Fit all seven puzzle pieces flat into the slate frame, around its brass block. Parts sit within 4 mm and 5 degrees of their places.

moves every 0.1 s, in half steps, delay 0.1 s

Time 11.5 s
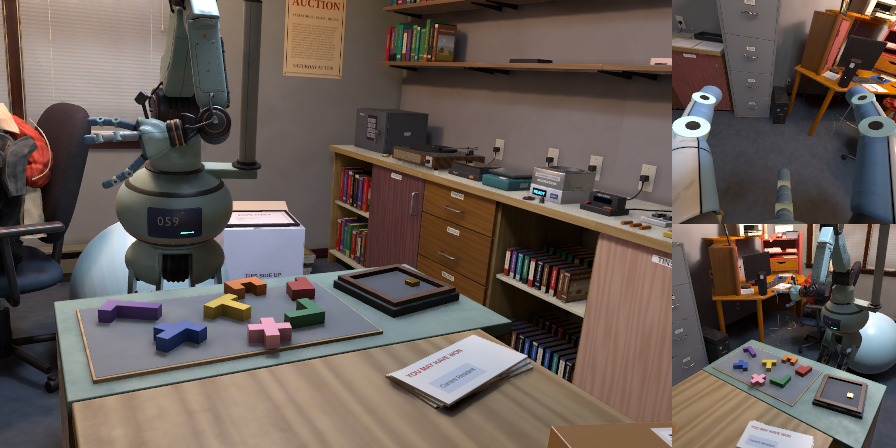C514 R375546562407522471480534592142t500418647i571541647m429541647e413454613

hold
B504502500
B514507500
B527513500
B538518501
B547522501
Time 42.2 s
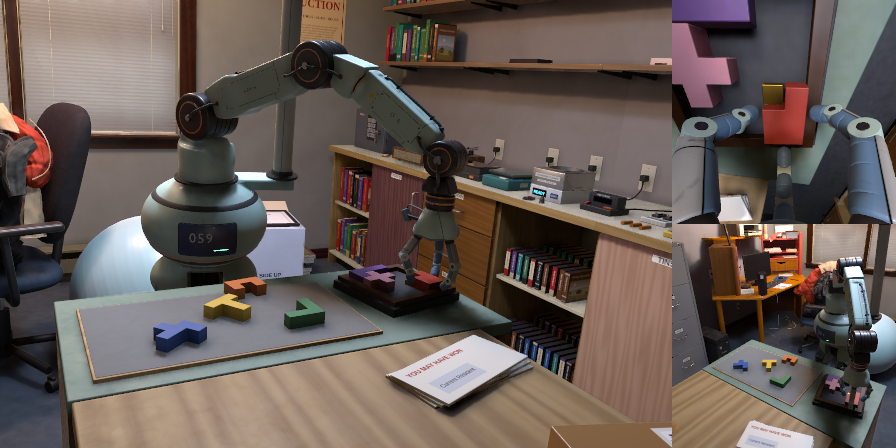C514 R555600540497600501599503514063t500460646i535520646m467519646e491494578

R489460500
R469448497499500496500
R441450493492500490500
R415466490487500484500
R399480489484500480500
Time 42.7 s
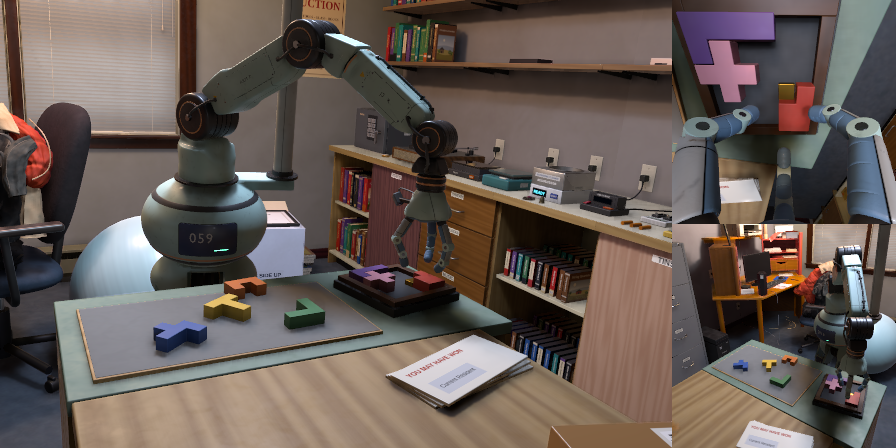C514 R548590539501600498599499514063t500461647i534520647m466520646e484481580

R392486488481502479500
R391492491483502483500
R393496490485502489500
R395498489490502497500
R395502489497500503500
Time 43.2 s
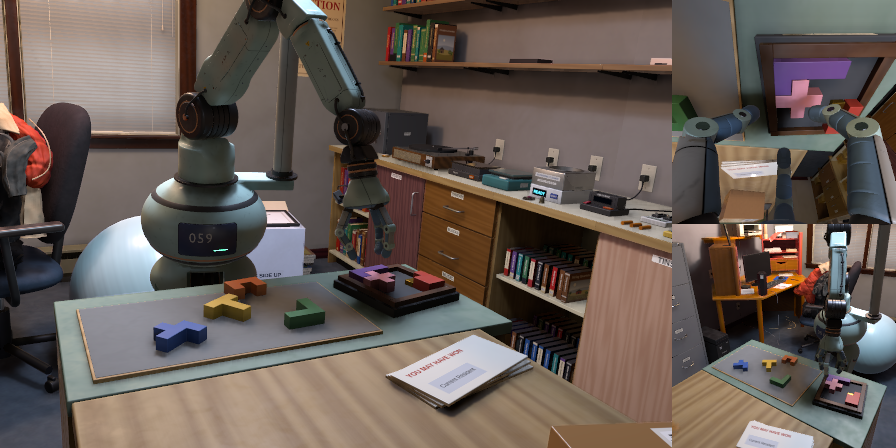C514 R520586536519597482598484515063t500461647i534520647m466520646e463459583

R396504486502500510500
R398506486508502514500
R398506486513502516500
R398508486516502520500
R397508484517500517500
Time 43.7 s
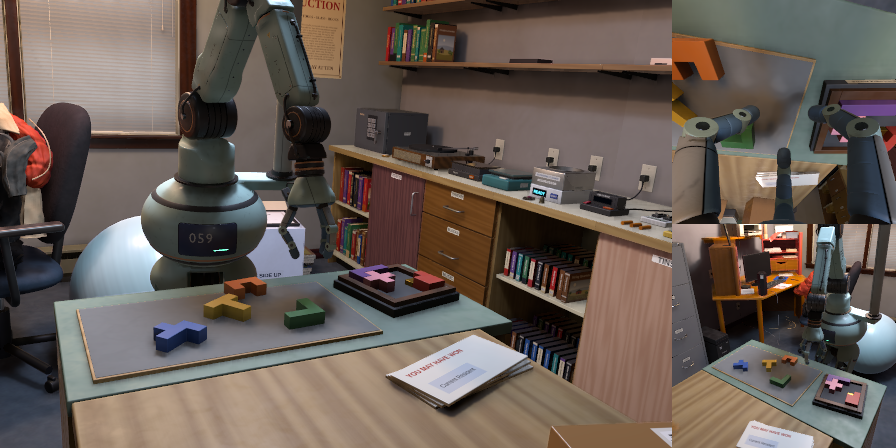C514 R491587533511598486599491513063t500461647i534520647m466520646e451454581

R397508484518500514500
R404508485515502511500
R414510488510502509500
R434514491506500504500
R459516494
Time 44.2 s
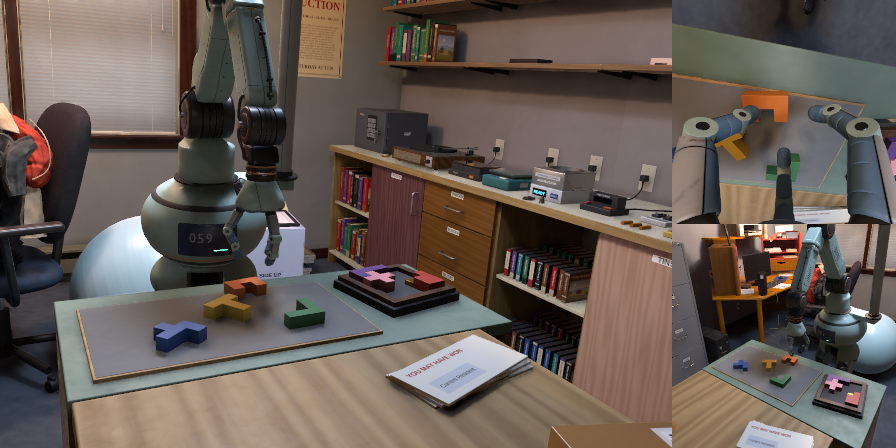C514 R464589529499600500599501512063t500461647i534520647m466520646e442455575

R480514497
hold
R500502500
hold
hold
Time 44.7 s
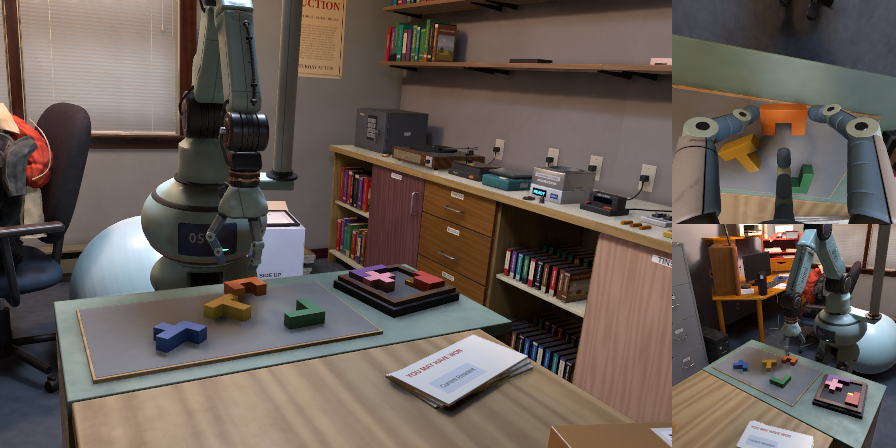C514 R459592528499600501599501512063t500461647i534520647m466520646e440456573

R500508500t500503499i496498499m503498499
R500516500t500507499i492495498m507496499
R500524500t500502500i497498500m502499500
R500530500499502503500t500499501i502501501m499501501
R500532500
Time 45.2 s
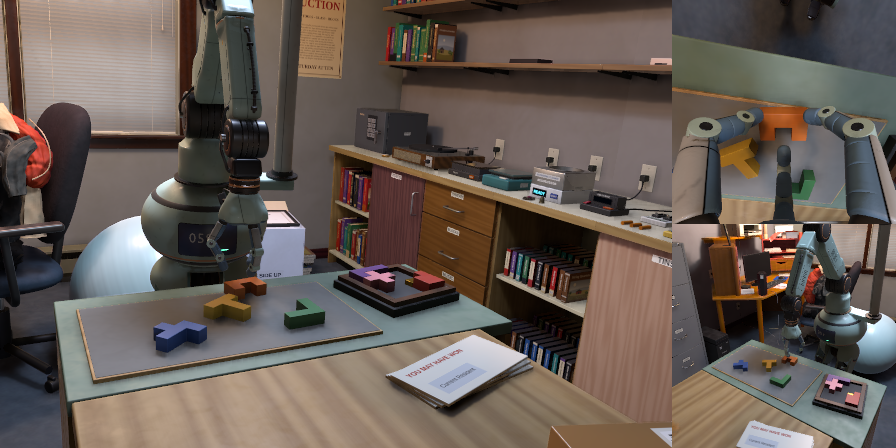C514 R458596528499600501599501512053t500465646i529517646m470518646e441458571

R500530500500500500500t500498500i503502500
R500522500
R500516500
hold
hold
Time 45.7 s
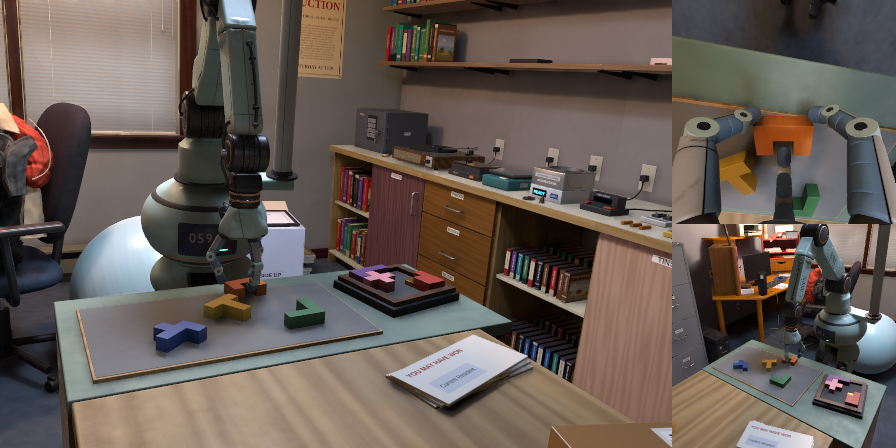C514 R459602529498600501599502512060t500462647i533519646m467519647e443462566

R500500500
hold
Rt500506500i495497500m505497500
Rt500512500i490494500m510494500
Rt500512500i490494500m510494500
Rt500512500i490494500m511494500
Rt500502499i497498499m504498499
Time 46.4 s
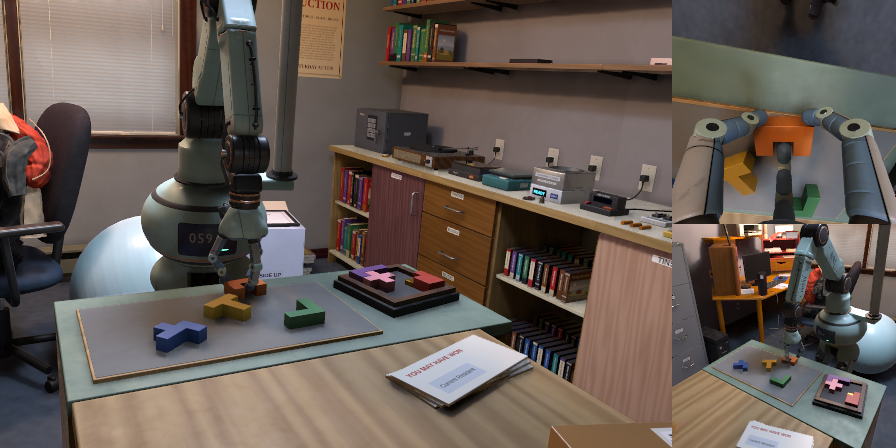C514 R459602529498600501599502512042t500472647i525515647m475515647e443462566

Rt500506498i493496497m508495497
R500498500t500506497i492496496m508495496
R500484500i492496497
R503468501500502500500
R510448505500506500500i495498499m508495497
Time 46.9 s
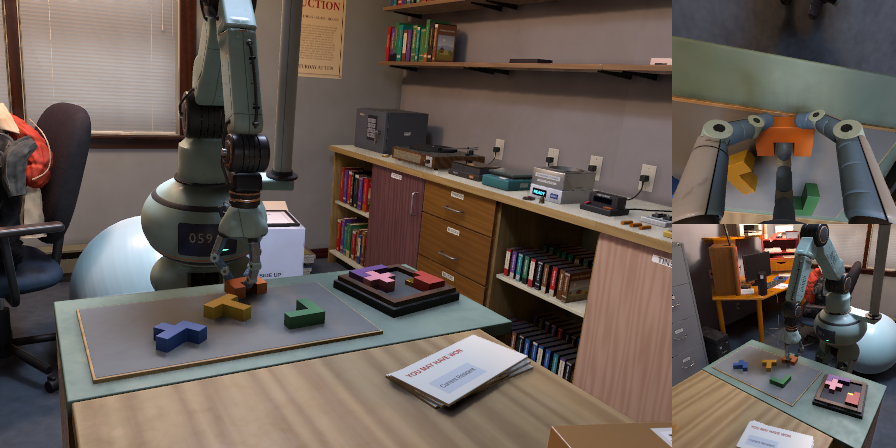C514 R459601528498600501599502512030t500478645i520511645m479512646e443461567

R523436508500512500500t500504499
R550446519500524500500i495499499
R580466529500536500500
R595486534500544500500
R599496535501548497500
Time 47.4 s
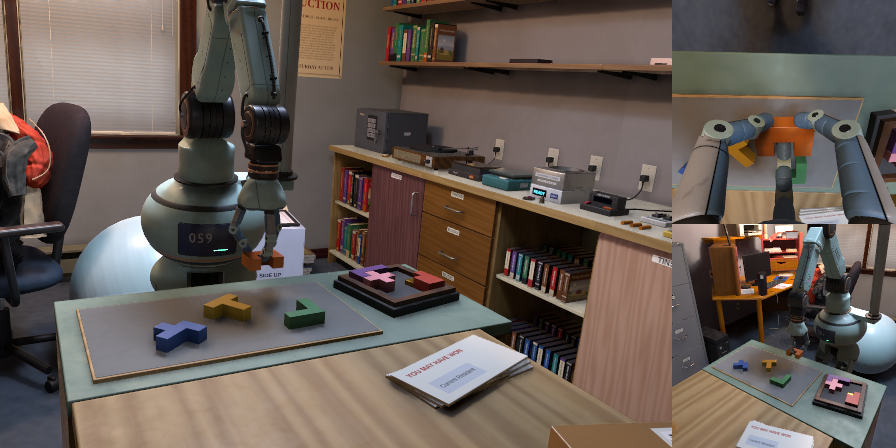C514 R469587532498600500600502494029t500478646i519510645m480512646e445454577

R599500535501554497500
R597500535499558498500
R598500537499560498500i494500498
R598500537501562497500
R597500535501562497500
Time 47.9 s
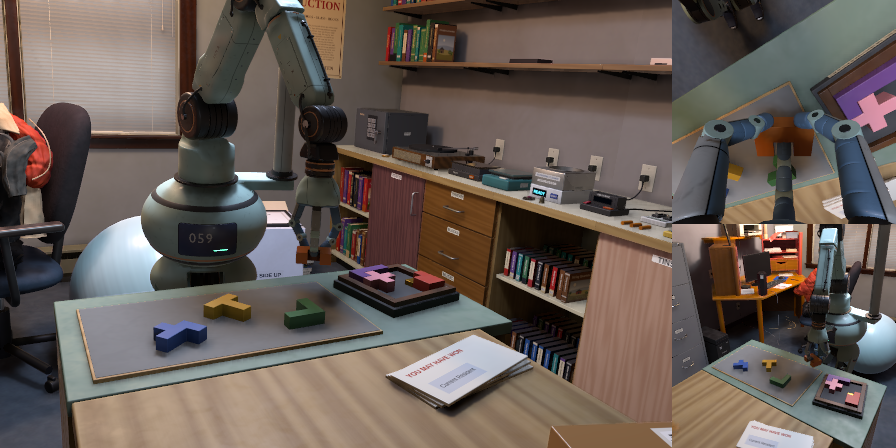C514 R496587542498600500584502445029t500478646i519510645m480512646e457457581

R597500533499558498500
R597500533499556498500
R597500535502554499500
R597500535502550499500
R595502534499544498500
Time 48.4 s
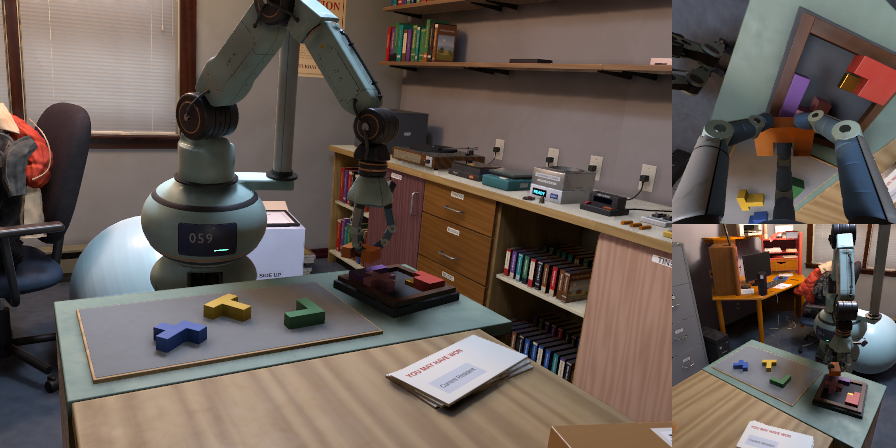C514 R523587552498600501542501409029t500478646i519511645m479512646e471464585

R585506531499534498500
R573510528501526497500
R547516516501516497500
R522520507
R508514503500500500500
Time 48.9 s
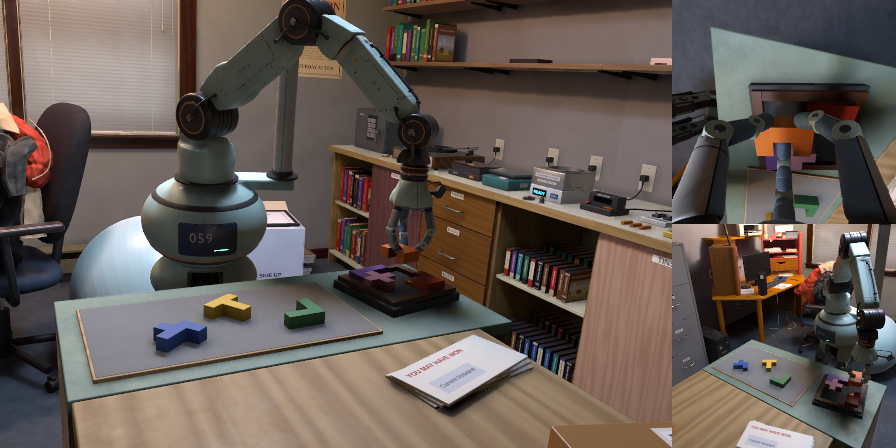C514 R544589559498600501514501401029t500478646i519511645m479512646e483473588

hold
hold
hold
R499502498
R499506498498500501500
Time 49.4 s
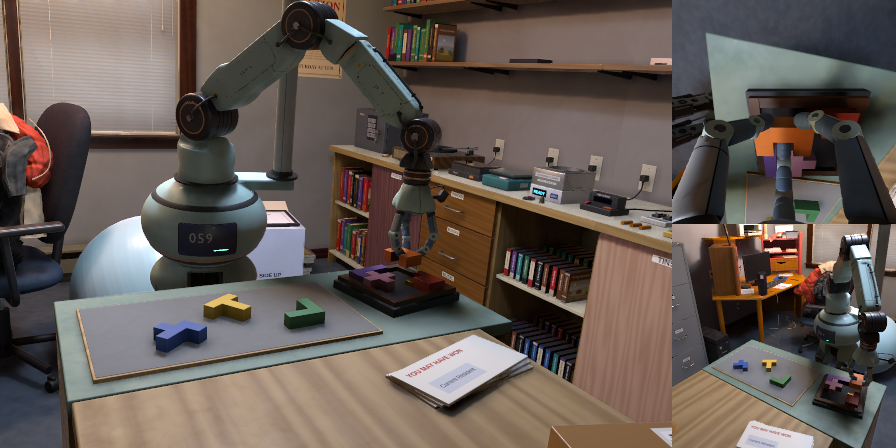C514 R545591560498600501514501401029t500478646i519511645m479512646e484474588

R500508500499500503500
R501510502500500504500
R500512500
R500510500
R500510500498500501500
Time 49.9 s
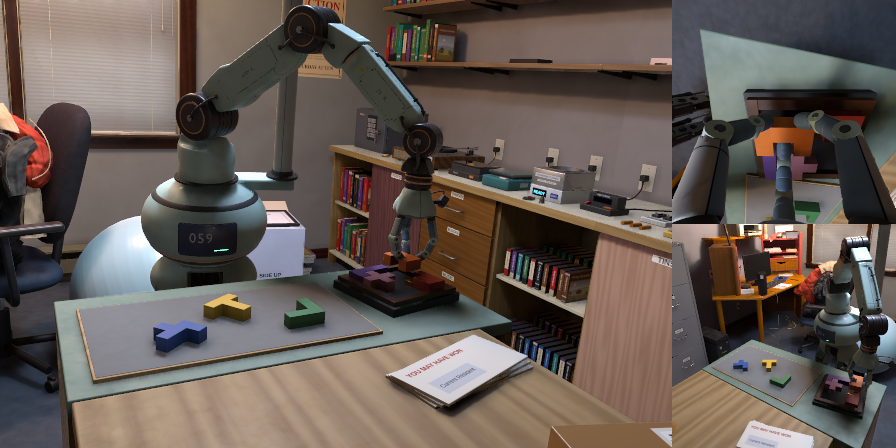C514 R545594560496600500514501401029t500478646i519511645m479512646e486476588

R498510501
R500512500
R500512500
R500510500i495500499m509495496
R500510500
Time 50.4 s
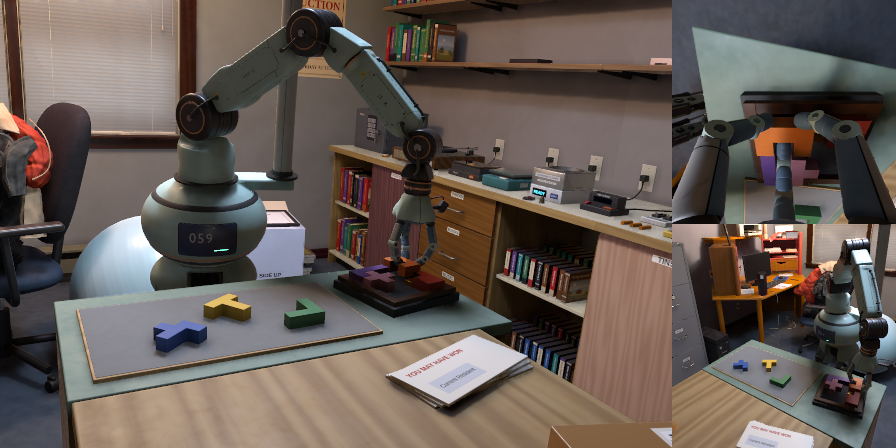C514 R545597560496600499514500401029t500478646i519511645m479512646e487478587

R500510500
R500510500
R501510502
R501510502
hold
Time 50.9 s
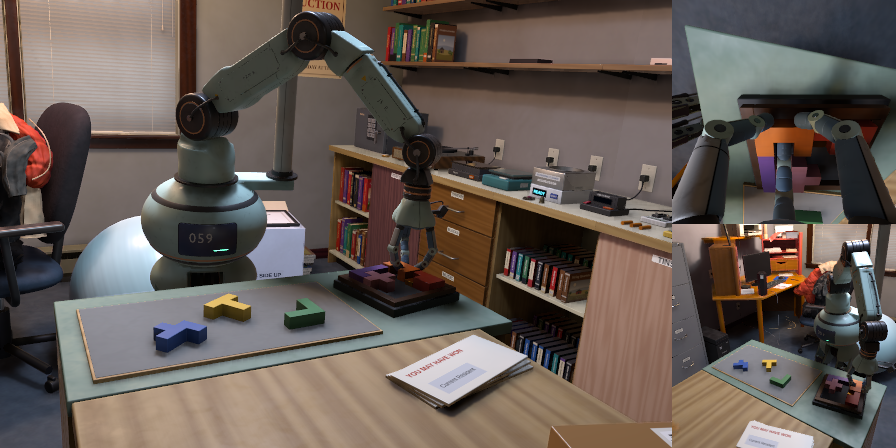C514 R545600560496600499514500401029t500478646i519511646m480512646e488479587

R500504500
hold
hold
Rt500502499i496500498m506496497
Rt500501500i499500500m502499500
Rt500499500i501501500m499501500
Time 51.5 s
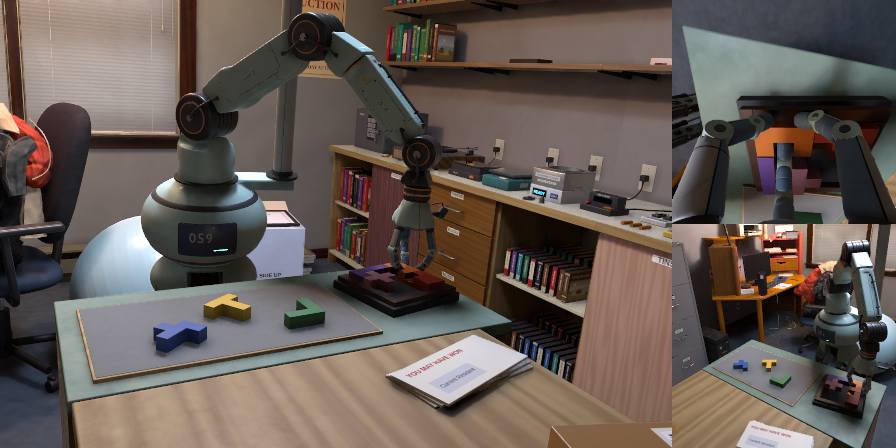C514 R545600560496600499514500401029t500478646i519511646m479512646e488480587

Rt500497500i503502500m497502500
Rt500495500i505503500m496502500
Rt500493501i506504501m496502500
R500500500t500493501i507504501
Rt500493501i507504502
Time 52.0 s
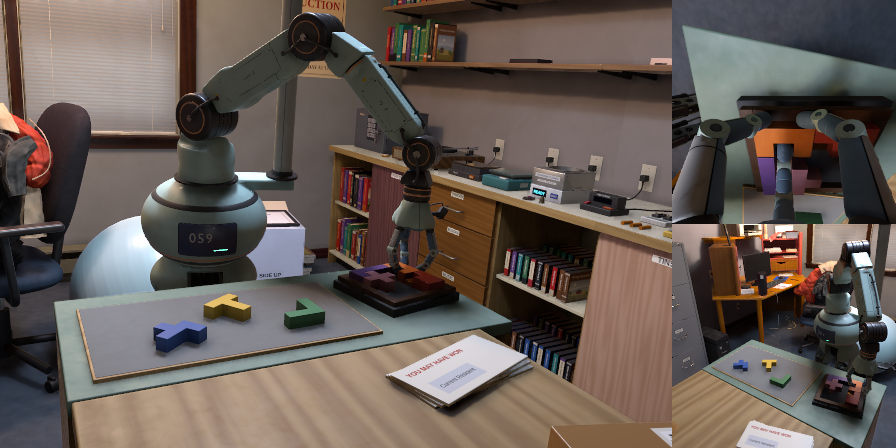C514 R545600560496600499514500401038t500474646i522513645m475515647e488480587

R500498500t500495501
R500486500i505503502
R497470499t500501500
R483454489499496498500t500502500i499499500
R463446476498490494500i497498499
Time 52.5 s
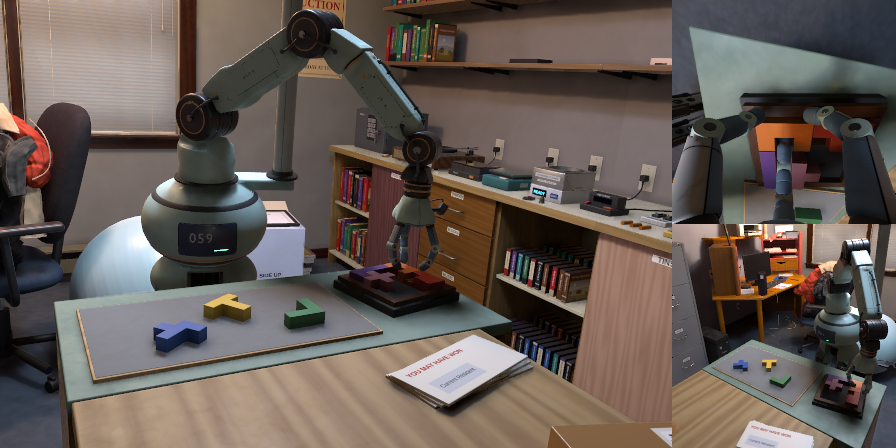C514 R545597560496600499514500401049t500467647i529517647m474515647e487478588

R440458461491484488500
R421474451485480482500t500501500
R415484445480476482500
R411488442478472483500
R412492444478470487500
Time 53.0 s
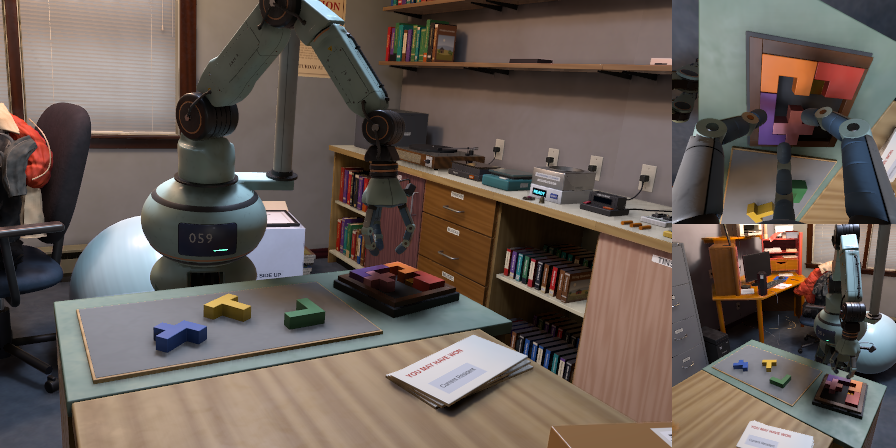C514 R528587549509599490529487405045t500470647i527515647m474515647e470462586

R411494442478470493500
R413498441482470503500
R415500441487470509500
R415500441489468515500
R415500441491468516500
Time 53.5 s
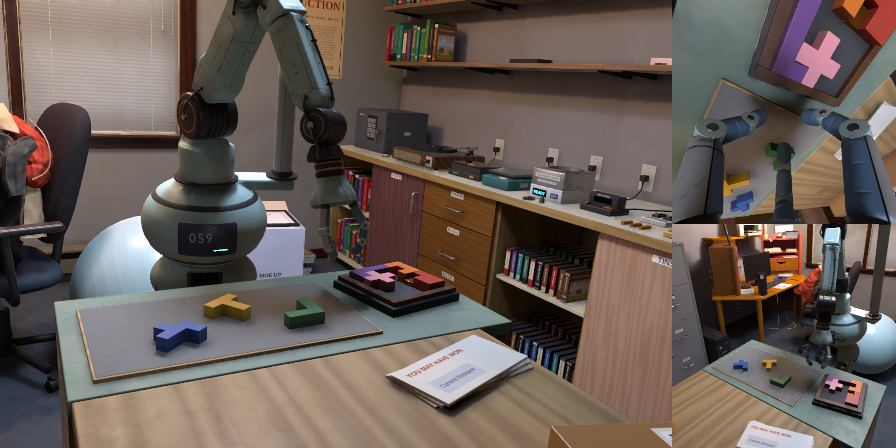C514 R505586533519596478554471421045t500470647i527515647m474515647e456455582

R415502441498470516500
R414504439503470518500
R415506441511470522500
R414508439517470521500
R416510438521472520500
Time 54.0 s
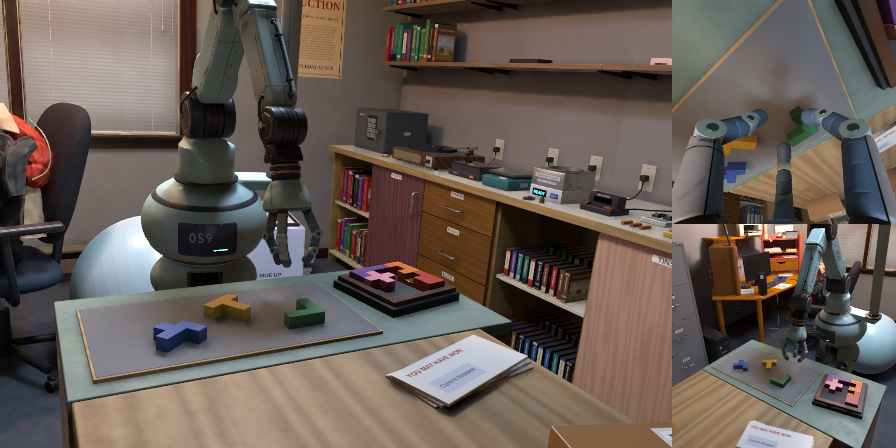C514 R481587516510598483578482441045t500470647i527515647m474515647e447457574

R417510440519476516500
R426510447515480511500
R436510456511484506500
R456514470
R474518482501496502500
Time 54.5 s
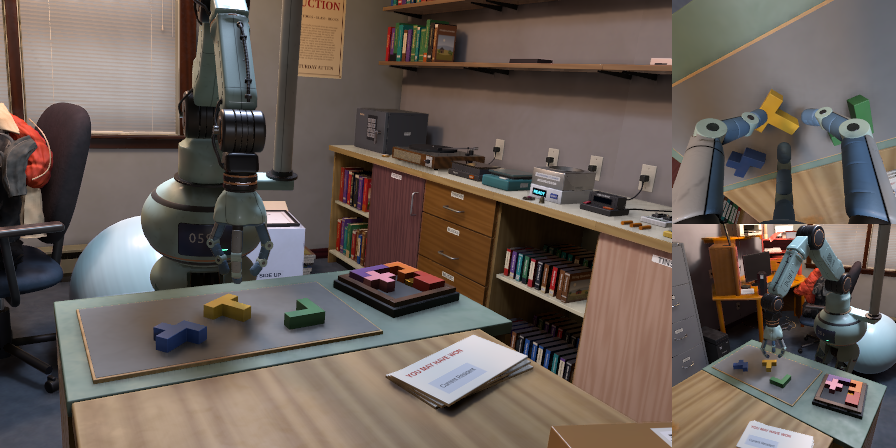C514 R459589502500600500591500458045t500470647i527515647m474515647e440466562

R490510491
hold
R500500500
hold
R500502500t500494500i505503500m495503500
R501508502t500491500i507504500m493504500
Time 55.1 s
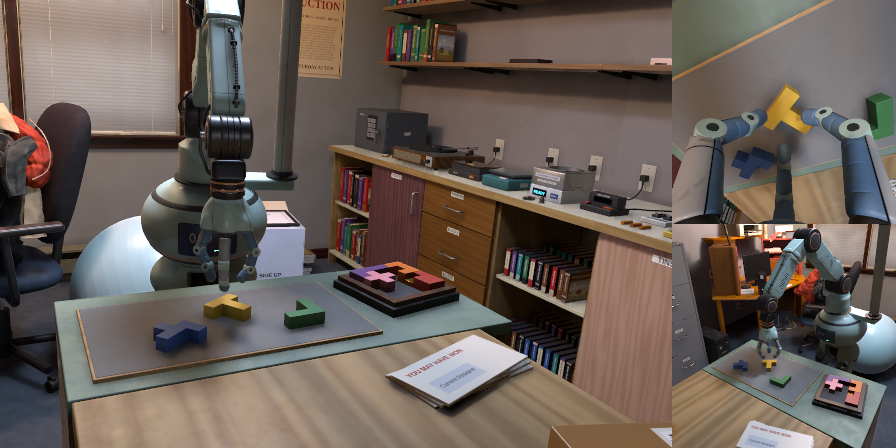C514 R456592499499600501591501459045t500470647i527515647m474515647e439468559

R501516502
R500524500500502500500m496502500
R500530500
R500532500
R500530500
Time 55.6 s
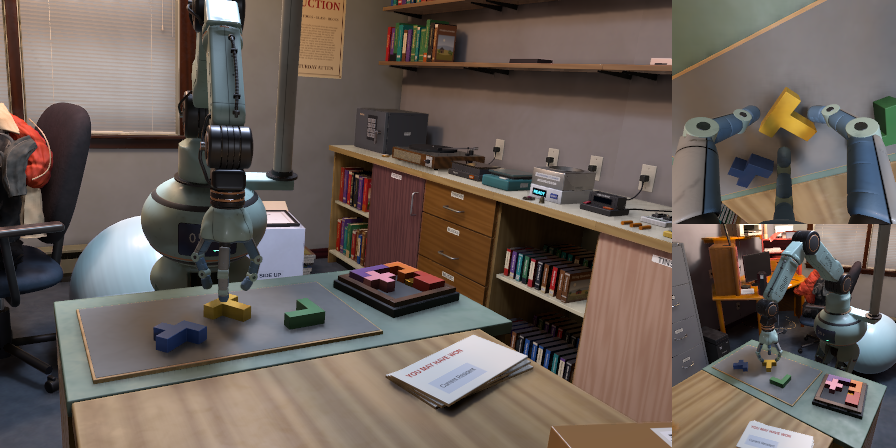C514 R456597500499600501591501458061t500461647i533519647m467519647e440471557

R500524500
R500516500
hold
R501502502
hold
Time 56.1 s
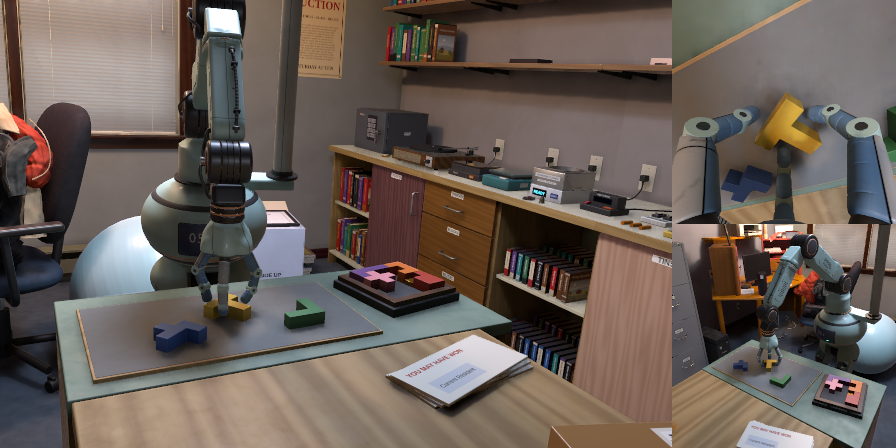C514 R456602500499600501591501458062t500461647i534519647m466519647e440474555

R500500500
Rt500506500i495497500m505497500
Rt500512500i490494500m511494500
Rt500513500i490494500
Rt500512500i489494500m511494500
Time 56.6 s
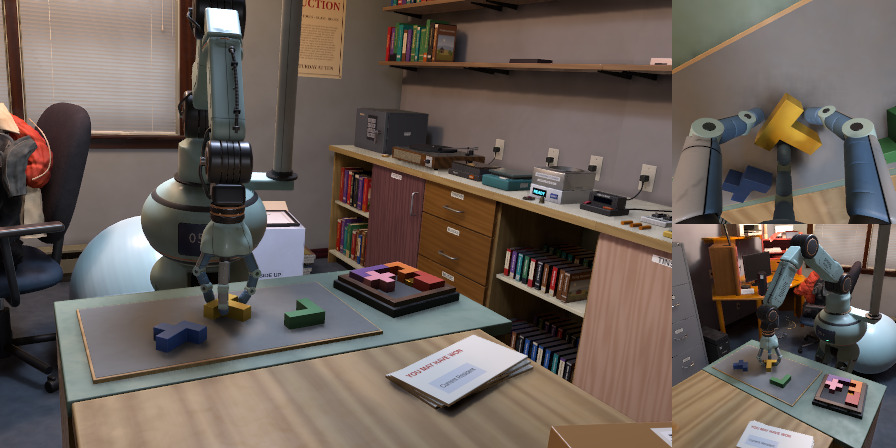C514 R456602500499600501591501458047t500469647i528516647m473516647e440474555

Rt500503499i496498499m504498499
Rt500506498i492496497m508495497
R500498500t500506497i492495496m507495496
R500484500t500507498m507495497
R501468502t500507498i496497499
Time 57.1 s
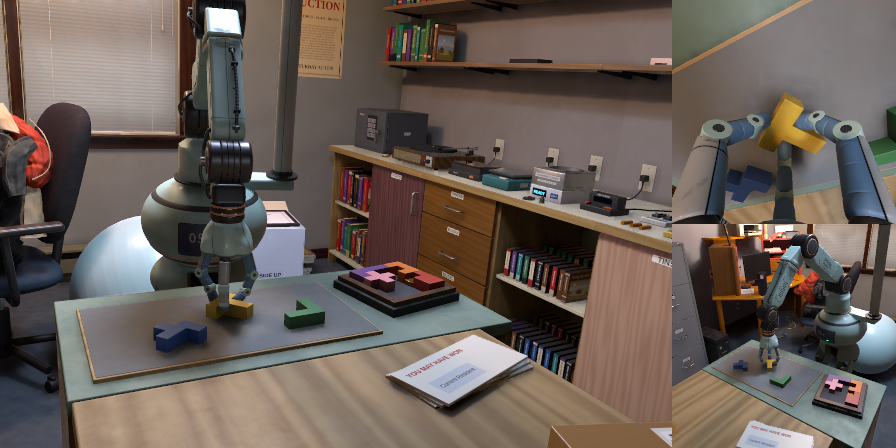C514 R456602500499600501591501458029t500476646i518511645m481512645e440474555

R509446507500502500500
R523436515500504500500
R551446532500508500500m505495498
R574470547502512499500
R587486554502514499500
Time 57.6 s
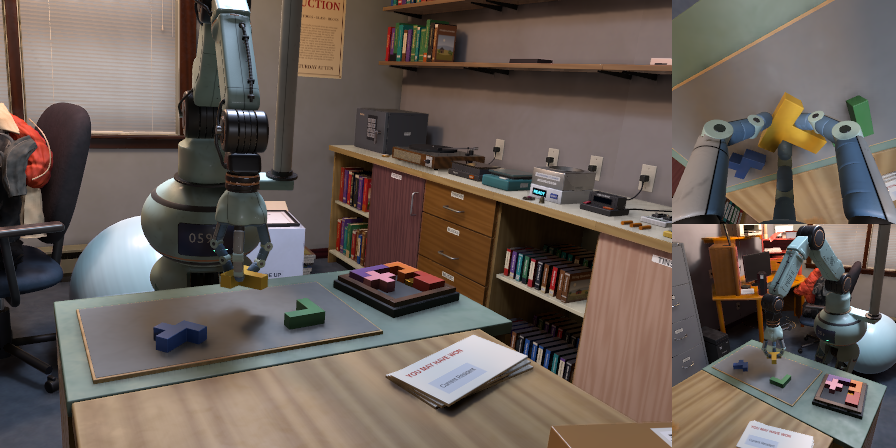C514 R464588505499600500589501454029t500477646i519511645m481512646e441465562

R588496556500516500500
R591500557500516500500
R591500557502518499500i497496498m504494497
R589500558502518499500
R589500558501518497500
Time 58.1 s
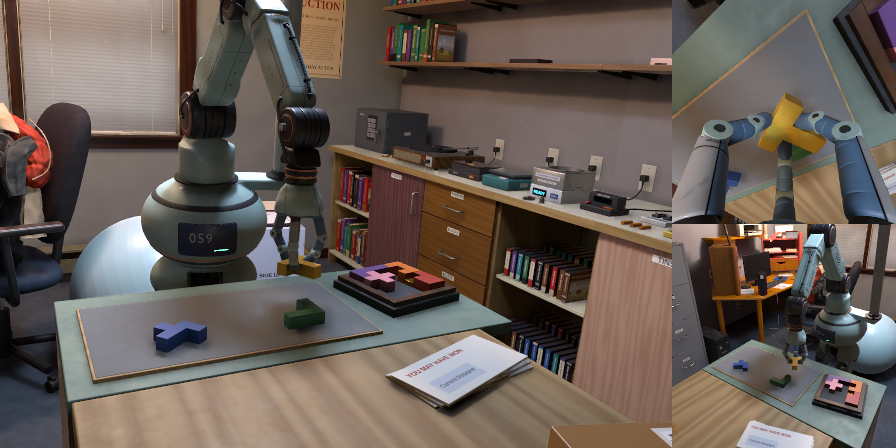C514 R488587520499600501580502441029t500477646i519511645m481512645e453463570

R588500556501520497500
R589500558502520499500
R588500556500518500500
R590500555499516498500
R589500558501516497500t500507497i498497499m504494498
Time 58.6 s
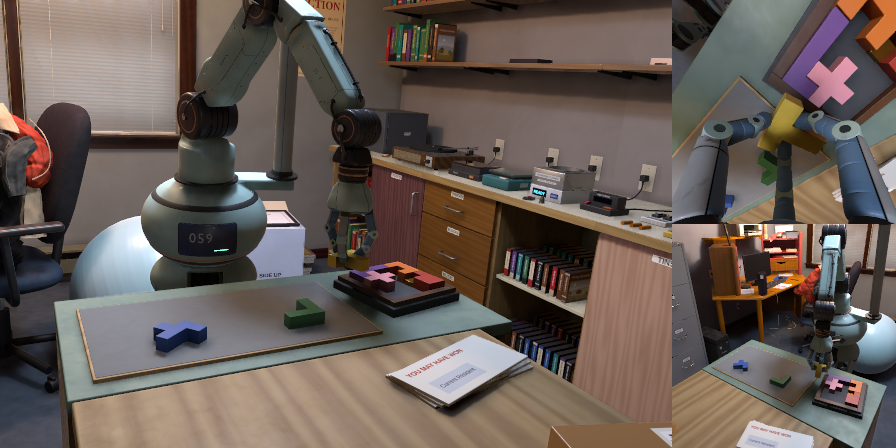C514 R513587536498600500569501427029t500476646i518511645m481512645e465464577

R588500556502514499500
R580504551502510499500
R565508541501508497500
R545514528
R523518515
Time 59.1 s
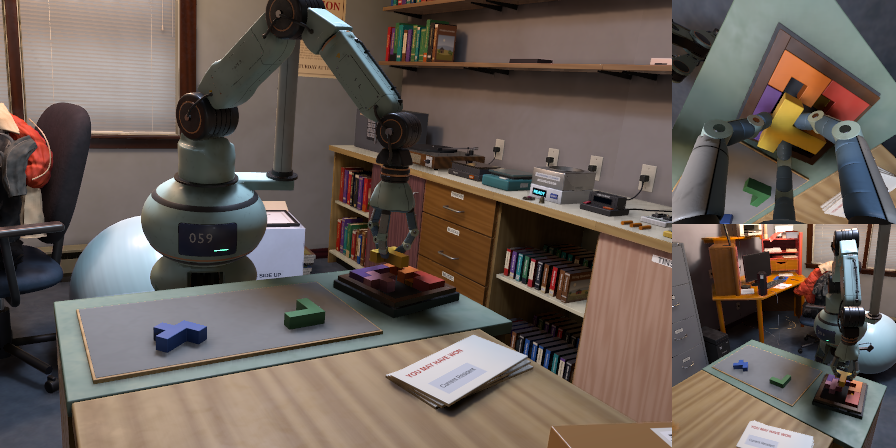C514 R534589549499600501561501420029t500476646i519511645m481512645e476469583

R508512505500500500500
hold
hold
R500500500
R499504498502500499500
R499508498
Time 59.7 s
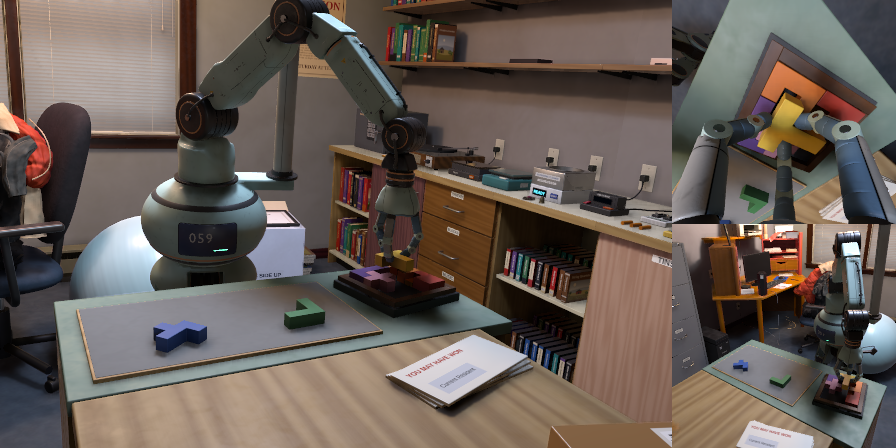C514 R536591551499600501560501420029t500476646i519511645m481512645e479471583

R499512498502502499500i499497499m503493498
R500512500504502500500
R500510500
R499510498
R500510500
